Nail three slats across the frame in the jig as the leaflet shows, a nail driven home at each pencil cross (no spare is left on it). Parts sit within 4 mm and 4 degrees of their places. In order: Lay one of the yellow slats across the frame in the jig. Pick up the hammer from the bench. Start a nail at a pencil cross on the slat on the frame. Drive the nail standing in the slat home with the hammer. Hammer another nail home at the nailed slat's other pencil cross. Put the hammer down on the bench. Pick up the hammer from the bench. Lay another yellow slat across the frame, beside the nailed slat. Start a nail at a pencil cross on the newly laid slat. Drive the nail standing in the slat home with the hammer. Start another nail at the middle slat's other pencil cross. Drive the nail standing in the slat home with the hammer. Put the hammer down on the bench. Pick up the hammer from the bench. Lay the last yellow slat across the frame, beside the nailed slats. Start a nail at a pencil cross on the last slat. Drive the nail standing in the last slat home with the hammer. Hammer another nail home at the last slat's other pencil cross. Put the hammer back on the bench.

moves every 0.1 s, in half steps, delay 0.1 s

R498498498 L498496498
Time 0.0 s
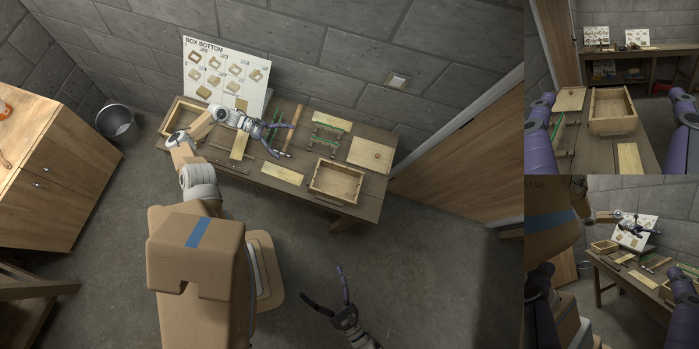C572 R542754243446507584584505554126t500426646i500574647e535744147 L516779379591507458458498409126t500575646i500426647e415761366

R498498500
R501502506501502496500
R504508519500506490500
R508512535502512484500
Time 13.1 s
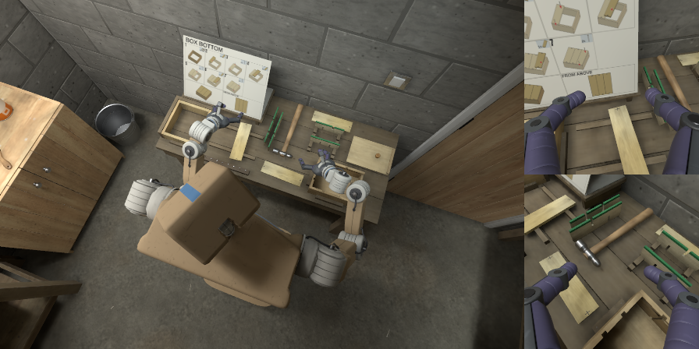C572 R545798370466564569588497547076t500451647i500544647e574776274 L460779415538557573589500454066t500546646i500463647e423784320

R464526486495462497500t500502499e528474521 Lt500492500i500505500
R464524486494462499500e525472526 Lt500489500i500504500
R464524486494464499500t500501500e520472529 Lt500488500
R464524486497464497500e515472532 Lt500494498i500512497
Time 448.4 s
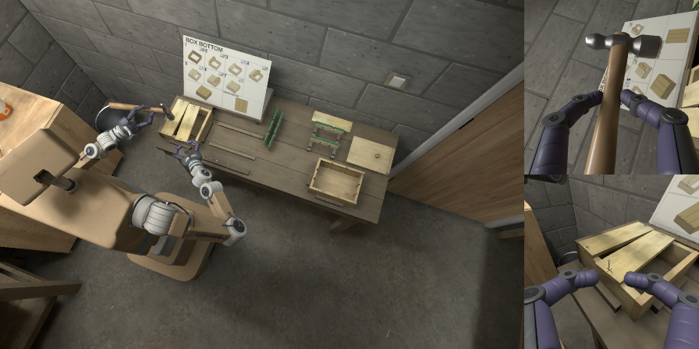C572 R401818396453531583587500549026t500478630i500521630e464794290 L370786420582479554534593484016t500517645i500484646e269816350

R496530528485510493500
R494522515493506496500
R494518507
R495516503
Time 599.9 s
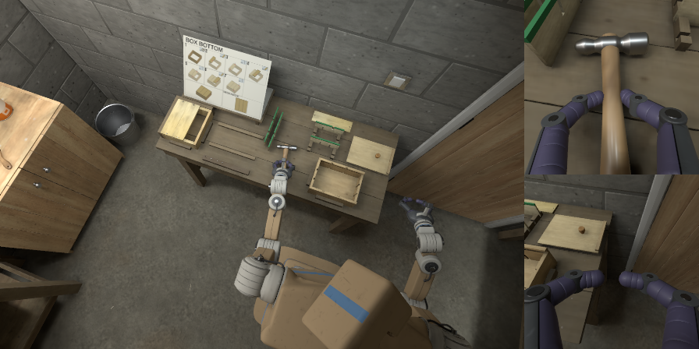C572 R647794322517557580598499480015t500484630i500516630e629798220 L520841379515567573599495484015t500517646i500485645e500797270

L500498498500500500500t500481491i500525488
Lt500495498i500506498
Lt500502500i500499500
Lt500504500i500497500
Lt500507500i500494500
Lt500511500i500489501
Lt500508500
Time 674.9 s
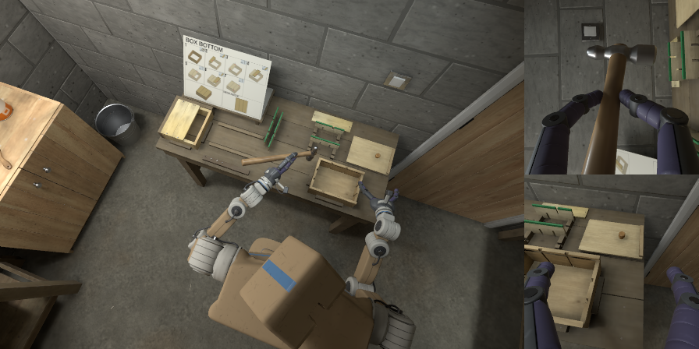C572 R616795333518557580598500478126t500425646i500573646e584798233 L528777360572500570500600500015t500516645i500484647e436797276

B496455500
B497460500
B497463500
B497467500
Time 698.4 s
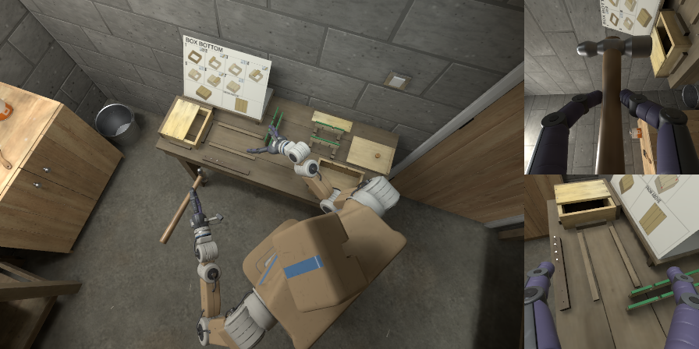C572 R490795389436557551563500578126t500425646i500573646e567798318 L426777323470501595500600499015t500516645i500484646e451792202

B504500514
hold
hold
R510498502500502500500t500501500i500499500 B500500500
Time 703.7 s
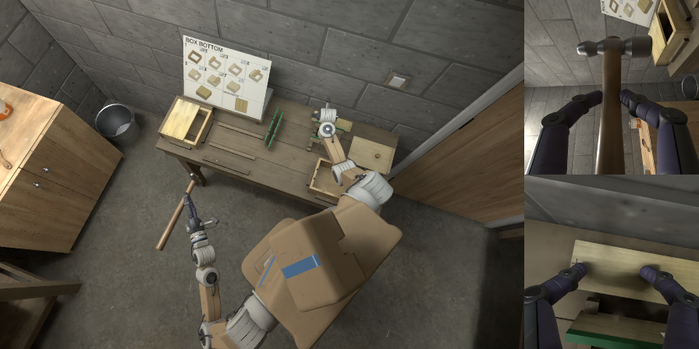C572 R570839441510588546598499479060t500464646i500541647e579792349 L422777320465501594500600499015t500516645i500484646e452792199

R455500510500498502500t500508499i500482497
R455500510500496502500t500492501i500506501
R455498510t500488502i500514503
R455500510i500516503
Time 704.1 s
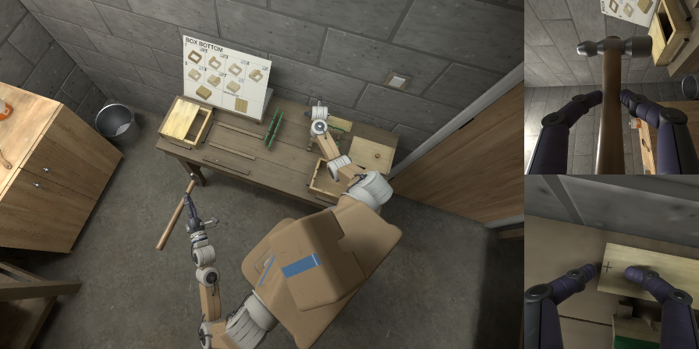C572 R561840444509588546598500481035t500473645i500524644e574789353 L422777320465501594500600499015t500516645i500484646e452792199

R456502513500498500500i500510502
R458504511
R457504511i500497501
R455502510501496504500i500492500
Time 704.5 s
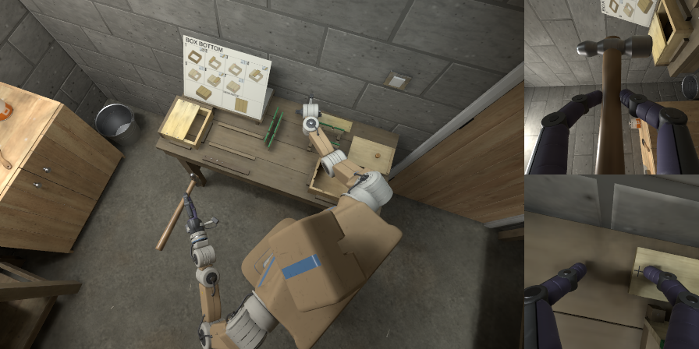C572 R551840446510588546598499482068t500463646i500547647e568784357 L422777320465501594500600499015t500516645i500484646e452792199

R455502510i500488500
R458502511i500487500
R476496507i500495500
hold
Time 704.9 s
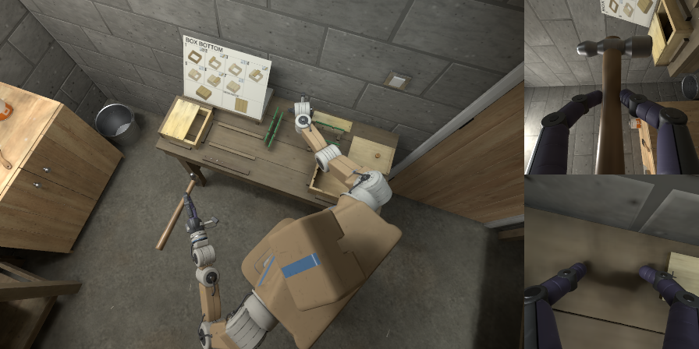C572 R541841449508588546599500484060t500463646i500539647e561779361 L422777320465501594500600499015t500516645i500484646e452792199

hold
hold
R508484500504510509500
R514472501509522516500
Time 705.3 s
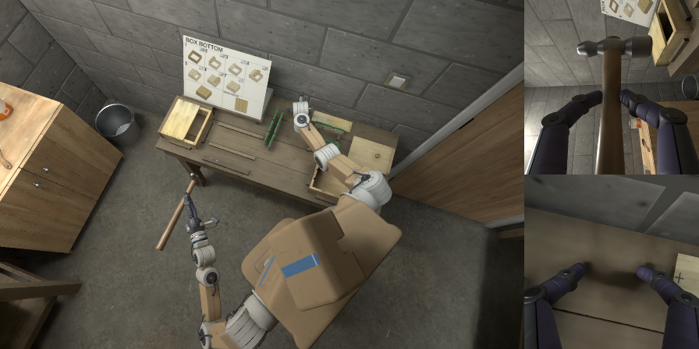C572 R540840450507588546599501484058t500463646i500537647e561779361 L422777320465501594500600499015t500516645i500484646e452792199

R520468501510526519500
R531470497509522516500
R562482481506514512500
R589492469
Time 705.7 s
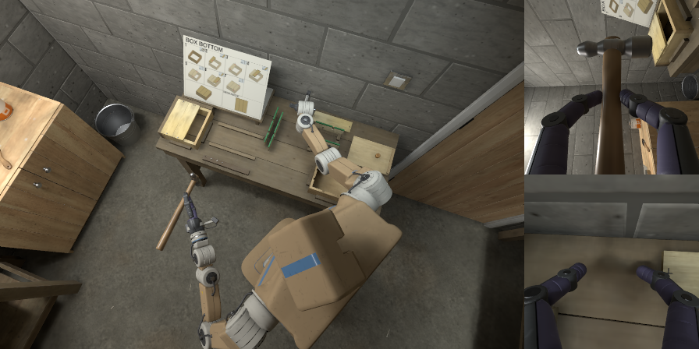C572 R545835450504586551594514468058t500463646i500537647e563783357 L422777320465501594500600499015t500516645i500484646e452792199

R603498464
R603498464
R603498462e546530459
R605498463
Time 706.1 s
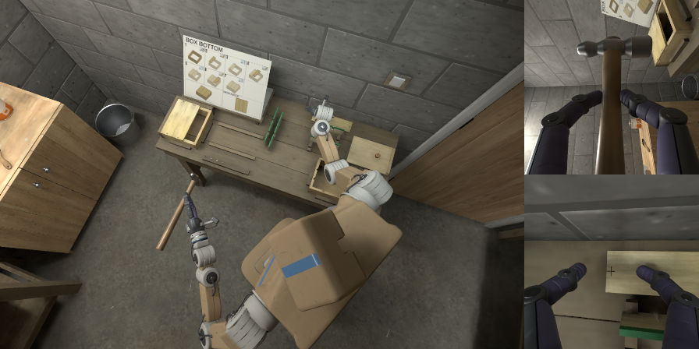C572 R565834443503585552593517466058t500463646i500537647e573792348 L422777320466501594500600499015t500516645i500484646e452792199

R605498464
R601498464
R600498466
R596500467
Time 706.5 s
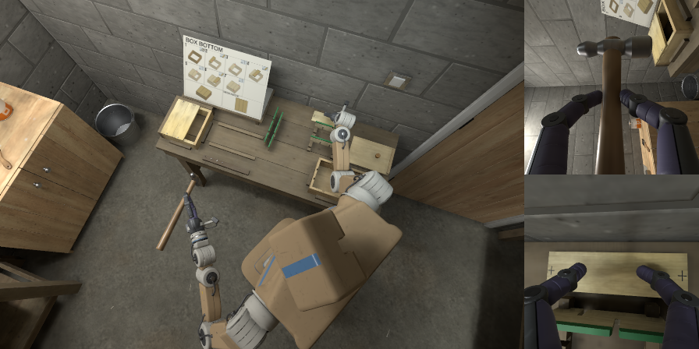C572 R588834435503585552593517467058t500463646i500537647e578796339 L422777320465501594500600499015t500516645i500484646e452792199

R572512473
R539524484
R507524497
R487518505
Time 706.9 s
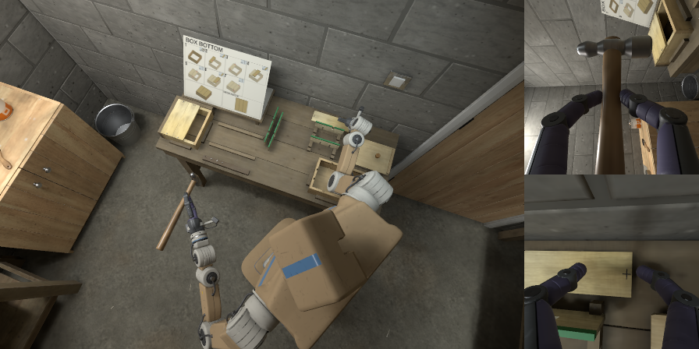C572 R602837430503586552593517467058t500463646i500537647e576797338 L422777320465501594500600499015t500516645i500484646e452792199

R472508508
R463500510
R458496511
R458496513
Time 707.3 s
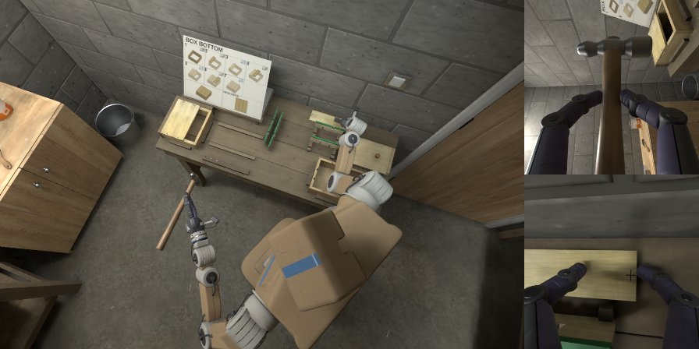C572 R597840432504586552593516466058t500463646i500537647e575797338 L422777320465501594500600499015t500516645i500484646e452792199

R456498513
R456498513
R458496513e502496509
R462496512
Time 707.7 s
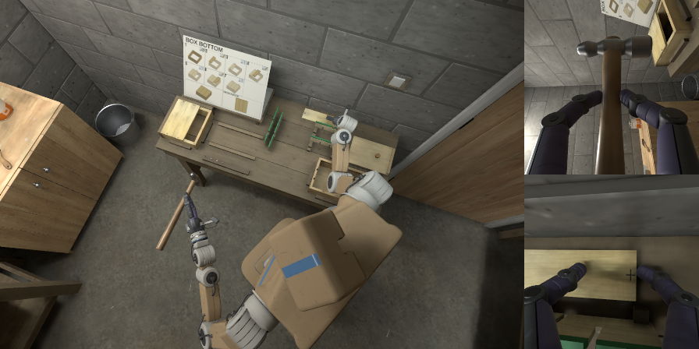C572 R588840435504586552593516466058t500463646i500537647e575796339 L422777320465501594500600499015t500516645i500484646e452792199

R478496505
R492496500
hold
hold
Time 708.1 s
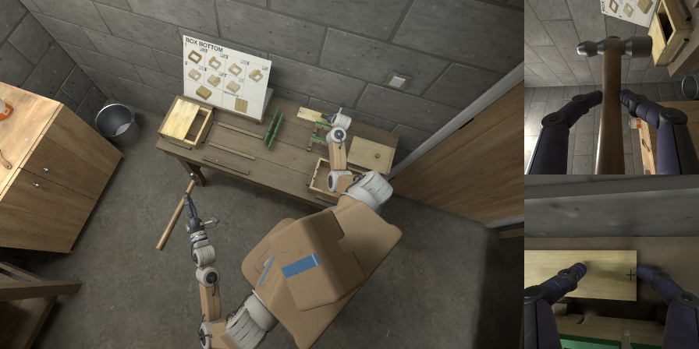C572 R582840437504586552593516466058t500463646i500537647e575795340 L422777320465501594500600499015t500516645i500484646e452792199

R483498504
R465498510
R458498511
R458496511
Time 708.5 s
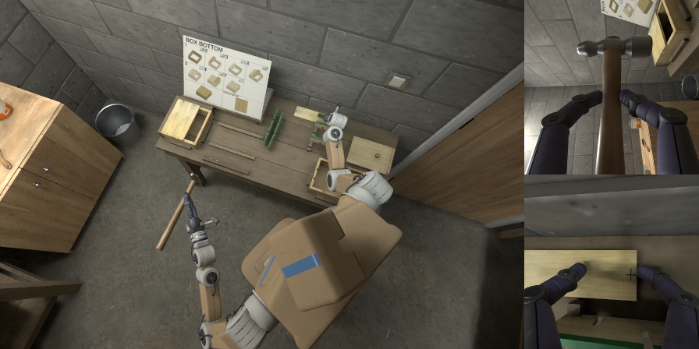C572 R577840439504586552593516466058t500463646i500537647e574795342 L422777320465501594500600499015t500516645i500484646e452792199

R456496513
R458498513
R458498511
R459496509
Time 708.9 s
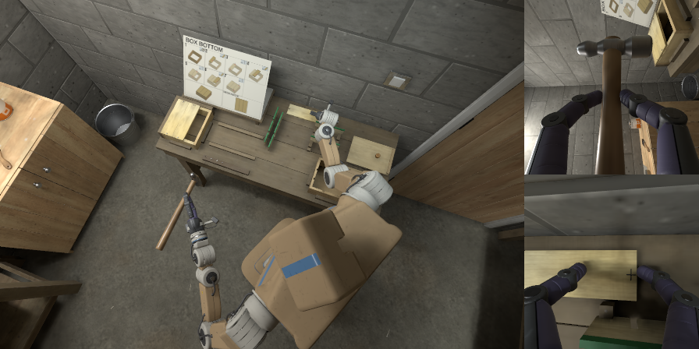C572 R568840442504586552593516466059t500463646i500538647e572793345 L422777320465501594500600499015t500516645i500484646e452792199

R476496505
R491496502
Lt500475488i500540474
hold
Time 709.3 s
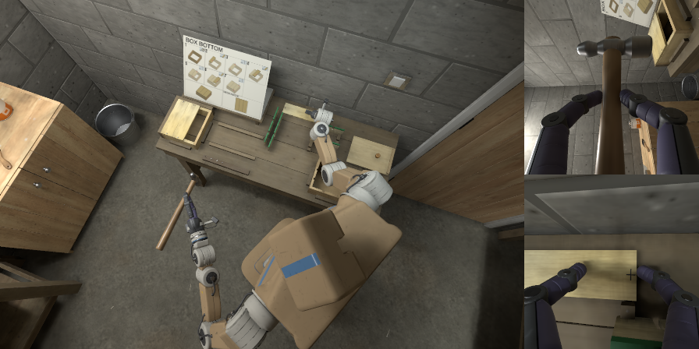C572 R563840443504586552593516466058t500463646i500537647e569791347 L422777320465501594500600499015t500516645i500484646e452792199

R503498497t500499500i500501500
R505484497t500494500i500505500
R507464495
R503456495500496498500
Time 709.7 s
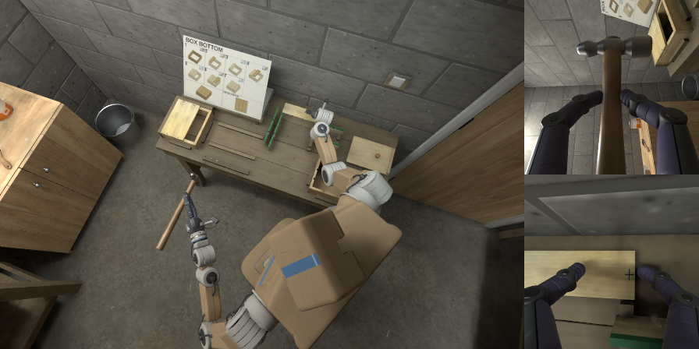C572 R564838443504586552593516466063t500460646i500539647e570791347 L422777320465501594500600499015t500516646i500484646e452792199

R497458495503486497500
R493466494504478493500
R489472493504470491500
R485474494506466491500
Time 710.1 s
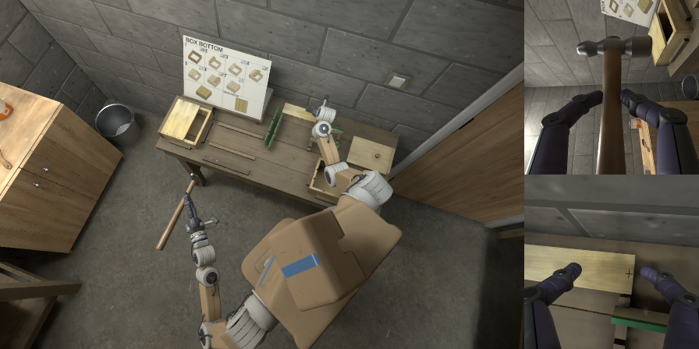C572 R563830442501584554597513478069t500457646i500542647e572792347 L422777320465501594500600499015t500516646i500484646e452792199

R483478494506464491500
R483478494506464491500
R481478496506464491500
R480482497506466491500
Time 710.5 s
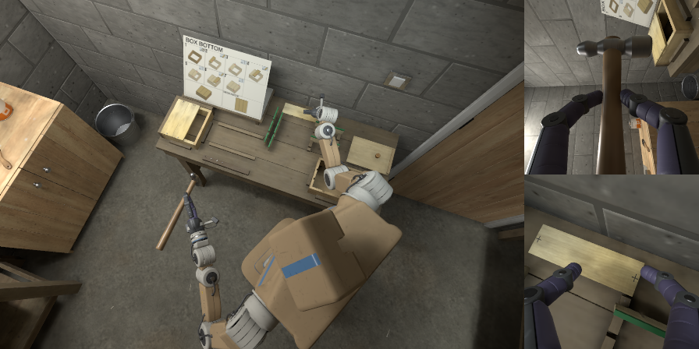C572 R558825441491582557599505509069t500457646i500542647e571794344 L422777320465501594500600499015t500516646i500484646e452792199

R484486500506466491500
R485490501506464493500
R491492502504466499500
R493494503505464503500
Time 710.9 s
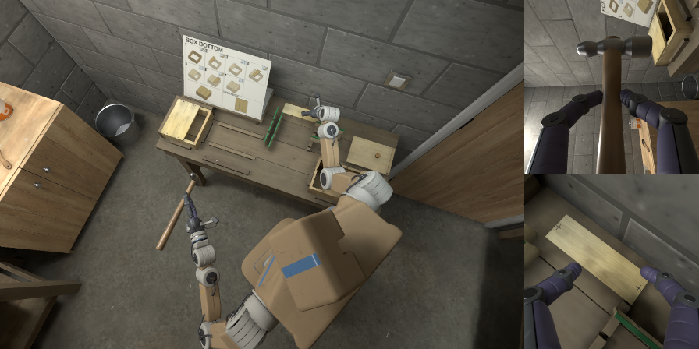C572 R554823442482581556595500531069t500457646i500542647e568793343 L422777320465501594500600499015t500516646i500484646e452792199

R493498505505464505500
R493500505503464505500
R493500505503464505500
R492500506505464505500
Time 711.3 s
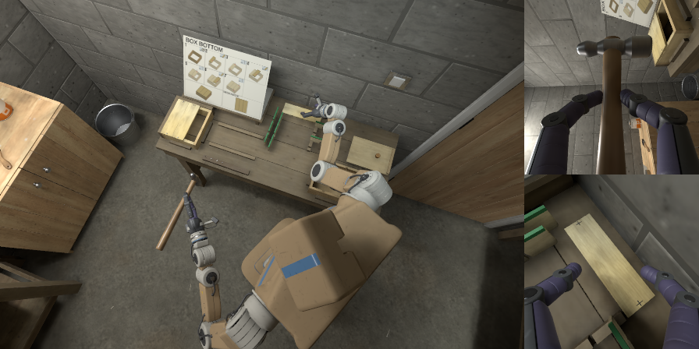C572 R552824443462578550581502558069t500457646i500542647e557787349 L422777320465501594500600499015t500516646i500484646e452792199

R492502508505464505500
R492502506505464505500
R494500507505464503500
R494502507503464503500
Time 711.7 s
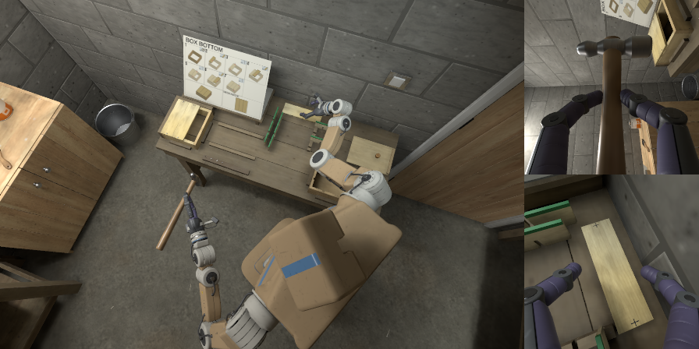C572 R550825445448575542565502576069t500457646i500542647e557782356 L422777320466501594500600499015t500516646i500484646e452792199

R492502506503464505500
R492500508505464505500
R492500508505464505500
R495500503503474503500
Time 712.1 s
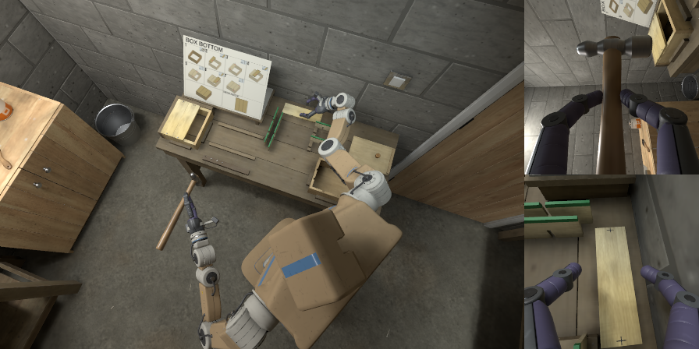C572 R547826447436572529541500591069t500457646i500542647e565776365 L422777320466501594500600499015t500516646i500484646e452792199

hold
R501496496500498500500
hold
hold
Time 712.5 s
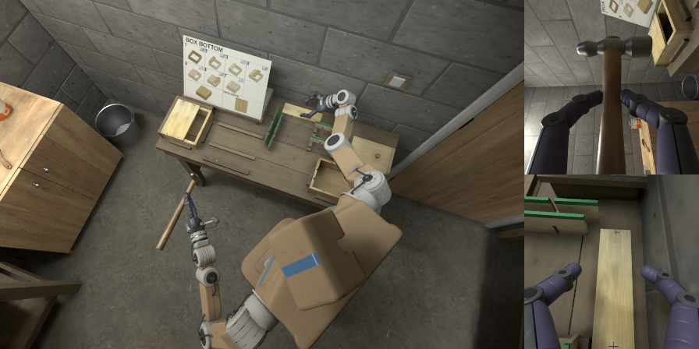C572 R547826447433571524533500594069t500457646i500542647e571773369 L422777320465501594500600499015t500516646i500484646e452792199

R500508500
R502530502
R506542501
R506538501500500500500
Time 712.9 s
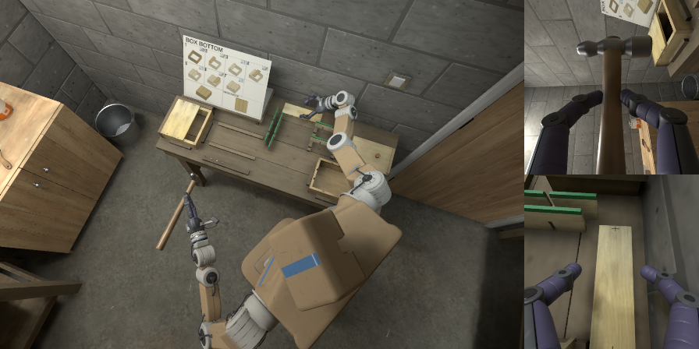C572 R547831448433571523533500594068t500457646i500541647e574773370 L422777320466501594500600499015t500516646i500484646e452792199

R503532503
R504524501i500503499
R506520501i500505499
R506518501
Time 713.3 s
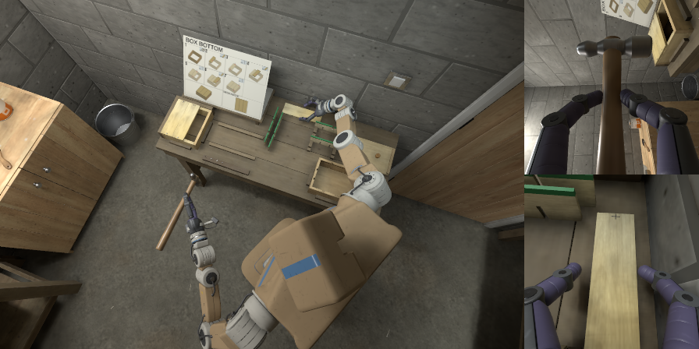C572 R547838448434571524533499594066t500457646i500539647e580772372 L422777320466501594500600499015t500516646i500484646e452792199

R506512499i500507499
Ri500508499
Ri500509499
hold
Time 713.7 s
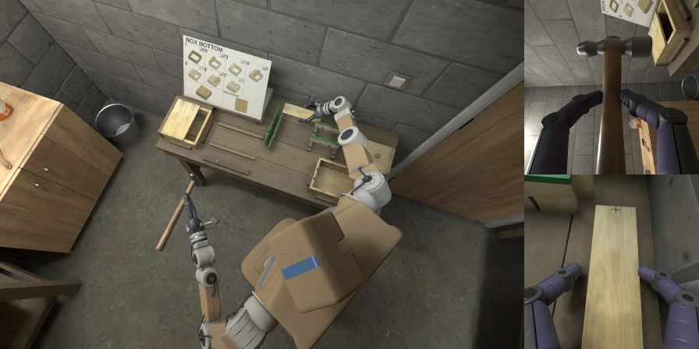C572 R547841448434571525533498594066t500457646i500539647e584769374 L422777319465501594500600499015t500516646i500484646e452792199

Ri500509499
Ri500509499
R508494500i500510498
R508500502498500502500
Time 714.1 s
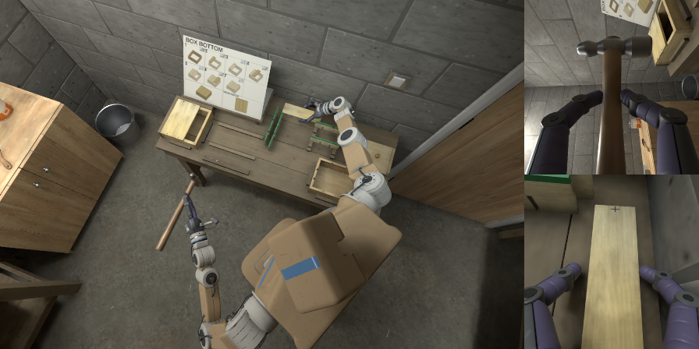C572 R547842448435571525534498594067t500457646i500540647e584769374 L422777319465501594500600499015t500516646i500484646e452792199

Ri500511498
hold
Ri500512498
Rt500501501i500513498
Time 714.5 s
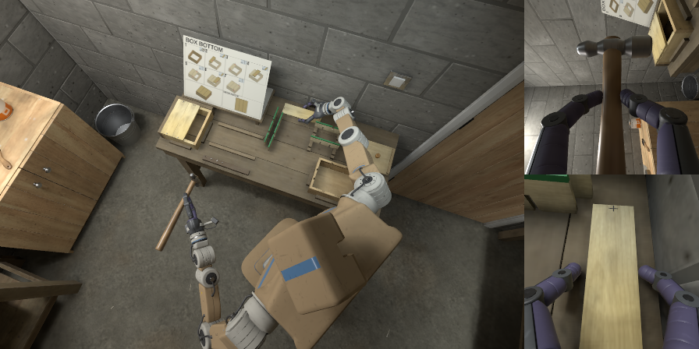C572 R546842448435571526535497594067t500457646i500540647e585768375 L422777319465501594500600499015t500516646i500484646e452792200

Ri500513498
R509494498495496503500i500514498
R509492498i500514498
hold
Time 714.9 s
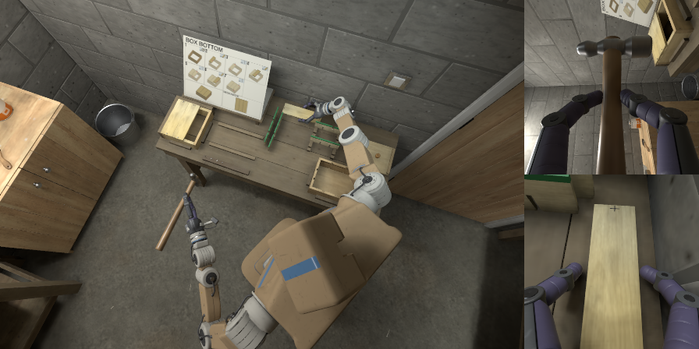C572 R546842448434571525534498594067t500458646i500542647e585767375 L422777319465501594500600499015t500516646i500484646e452792200

Rt500499500
Ri500512497
hold
Rt500498500
Ri500513497
hold
Rt500505500i500499500
R510490500i500496500
Ri500495500
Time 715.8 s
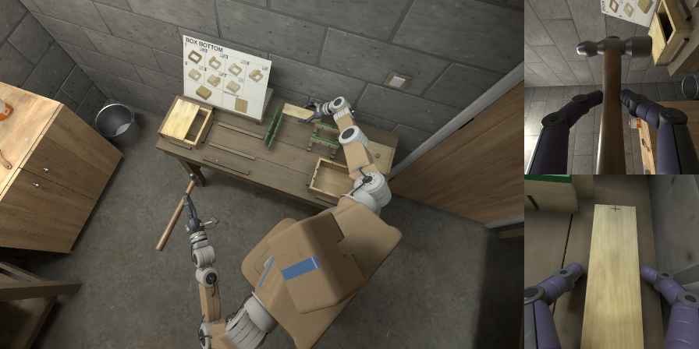C572 R546842448434571525534498594067t500458646i500541646e585768375 L422777319465501594500600499015t500516646i500484646e452792200

R507492497495498503500t500505500i500495500
Rt500511498i500487497
Rt500523494i500472491
Rt500533490i500459483
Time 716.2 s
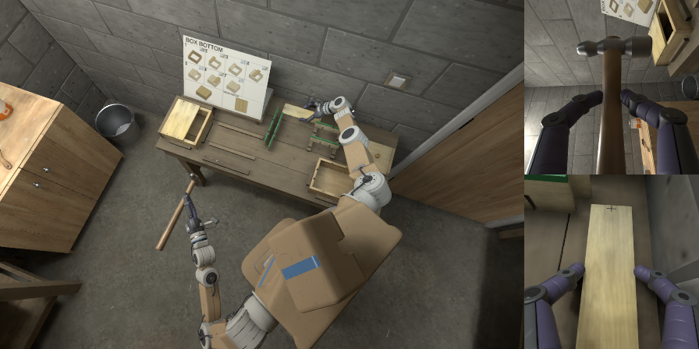C572 R547842449434571526534498594056t500461646i500533647e585768375 L422777320465501594500600499015t500516646i500484646e452792199

hold
Rt500529491i500463483
hold
hold
R504496493
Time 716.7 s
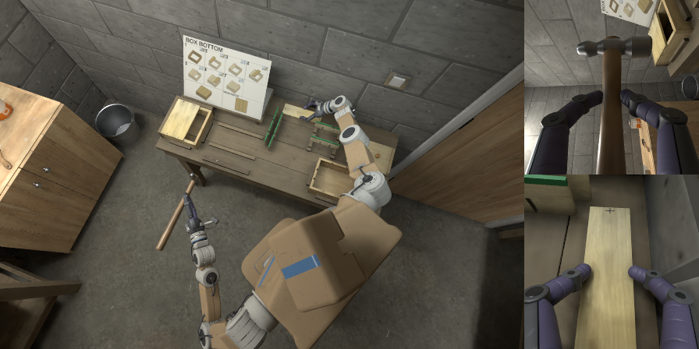C572 R547841449434571525534499594042t500469645i500527646e585767375 L422777320465501594500600499015t500516646i500484646e452792199

Re489508495
R504494493
hold
R501492494
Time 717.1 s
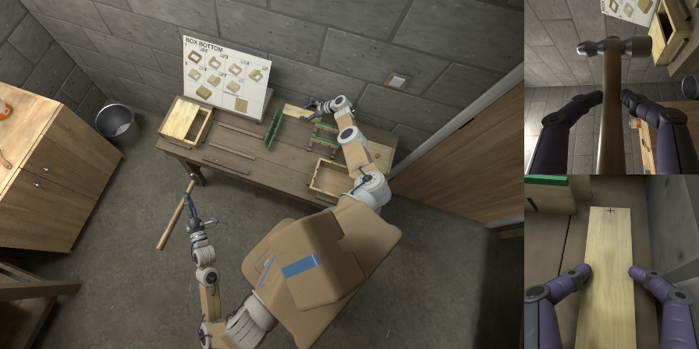C572 R547841449434571524534499594042t500469645i500527646e583769374 L422777320465501594500600499015t500516646i500484646e452792199

R501490494
R501486494
R501484494
R499484494
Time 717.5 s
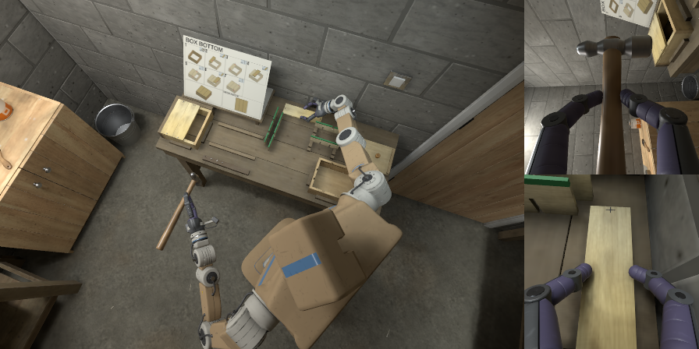C572 R548840449433571524533500594042t500469645i500528646e582770373 L422777320465501594500600499015t500516646i500484646e452792199

R499486496
R499486496
R501486496e486500499
hold
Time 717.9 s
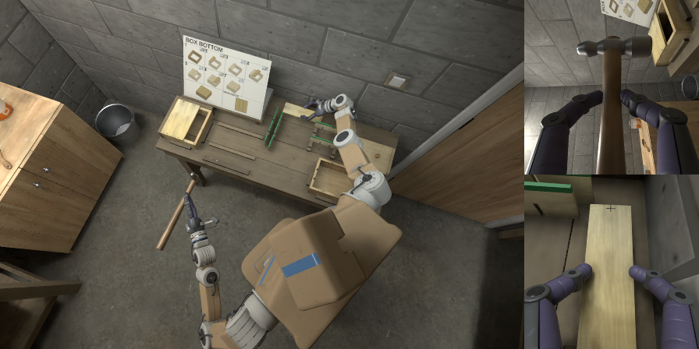C572 R548838449433571523533500594042t500469645i500528646e580771372 L422777320465501594500600499015t500516646i500484646e452792199

hold
hold
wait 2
R499494496
R499494494
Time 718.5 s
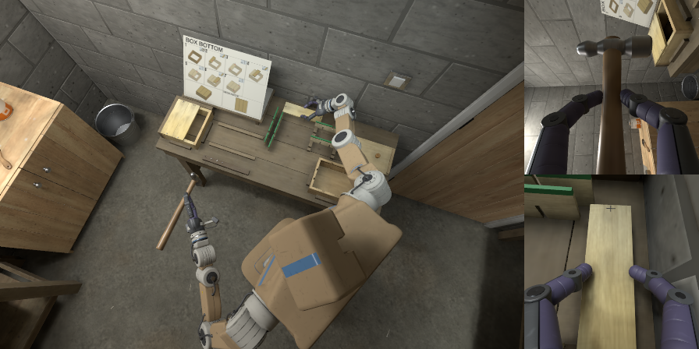C572 R548837449433571523533500594042t500469645i500528646e578771372 L422777320465501594500600499015t500516646i500484646e452792199

R499494494
hold
R499494496
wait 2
Re514496503
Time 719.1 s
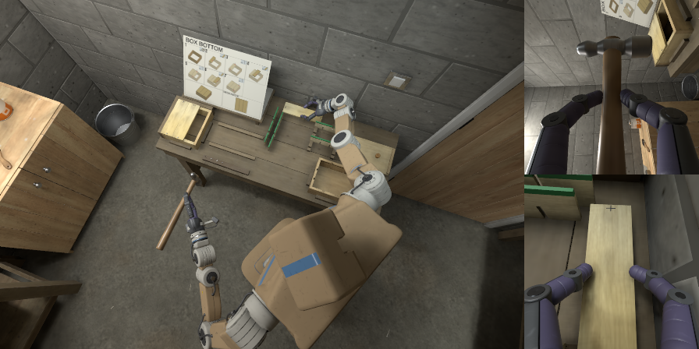C572 R547837448433571523533500594042t500470645i500528646e578772372 L422777320465501594500600499015t500516646i500484646e452792199

Re527494506
Re535490508
Re536486512
R501492496e530484511
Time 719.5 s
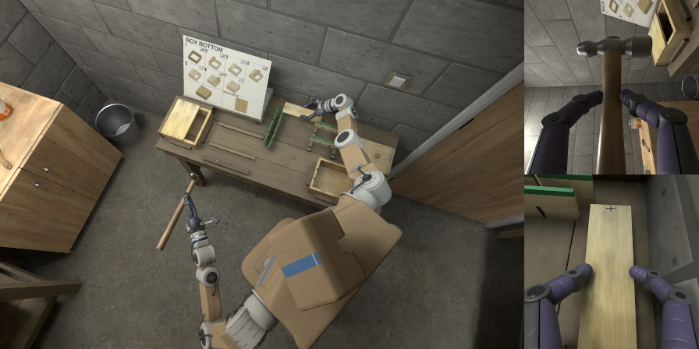C572 R547837448433571523533500594042t500470645i500528646e582771372 L422777320466501594500600499015t500516646i500484646e452792199

R501482496e513492505
R501474496
R499472494
R499472494
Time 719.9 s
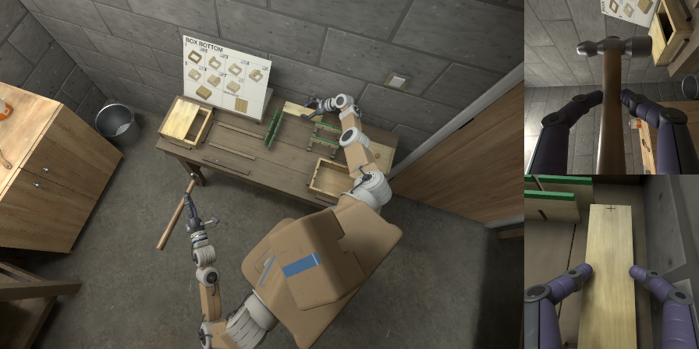C572 R547835449433571523533500594042t500470645i500528646e586769373 L422777320465501594500600499015t500516646i500484646e452792199

R499472496
R501470496
R499464496
R497458493
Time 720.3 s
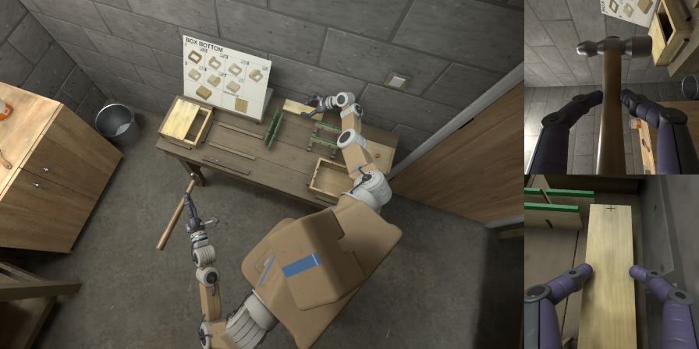C572 R547830448434571523533500594042t500470645i500528646e584771372 L422777320465501594500600499015t500516646i500484646e452792199

R498456491
R493456484500502502500
R482462469500506502500
R473472455502510502500
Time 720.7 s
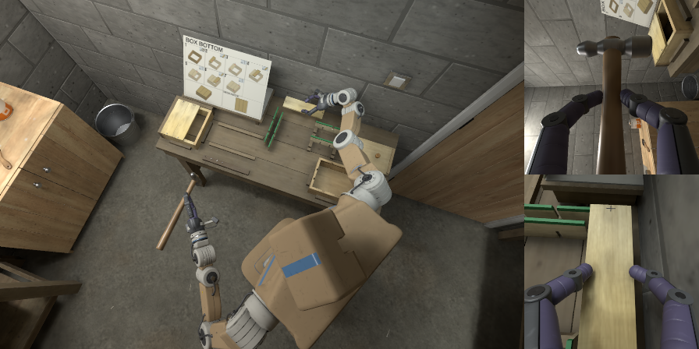C572 R547821447433571524534500594042t500470645i500528646e579772372 L422777320465501594500600499015t500516646i500484646e452792199

R470482444502512502500e408518464
R467488439500514502500e394504459
R465490437499514504500
R463490436499514504500
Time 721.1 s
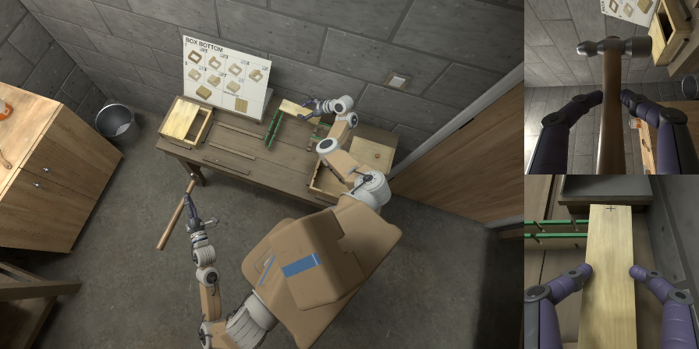C572 R541818437435570531543500590042t500470645i500528646e559775364 L422777320465501594500600499015t500516646i500484646e452792199

R459490437500516502500
R451488444500518502500
R445486461500518500500
R441486472500518500500 Lt500474487
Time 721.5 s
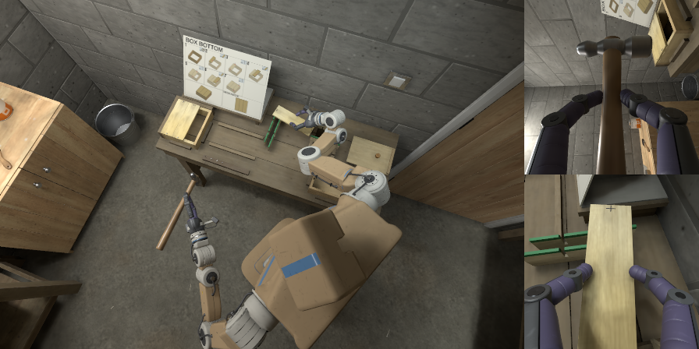C572 R531816424439569539554501584042t500470645i500528646e540773353 L422777320465501594500600499015t500516646i500484646e452792199

R436484475502520502500
R434484477501520504500
R432486476503518505500
R432486476503518503500
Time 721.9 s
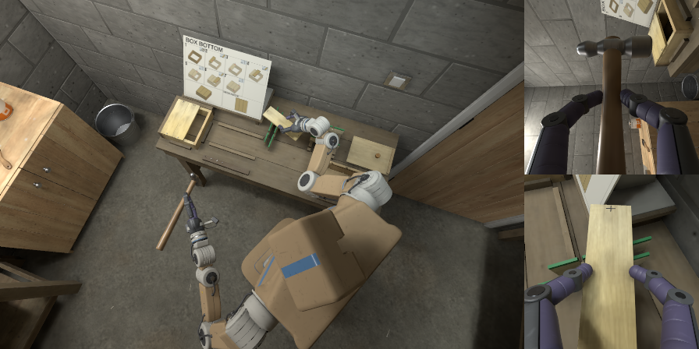C572 R518813420445569548566501575042t500470645i500528646e547789333 L422777320465501594500600499015t500516646i500484646e452792199

R427486471503518503500e596538491
R424486464503520503500e583520523
R439490453502510502500e550508524
R454492442502492502500e516504500
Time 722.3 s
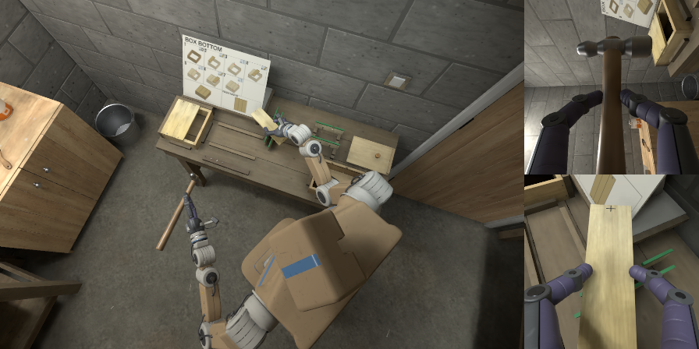C572 R502810414452567556576501564042t500470645i500528646e566797330 L422777320465501594500600499015t500516646i500484646e452792199

R459486437502482502500e496504481
R462482434502480502500e491502477
R464484434502482502500e490502479
R465486437502482502500
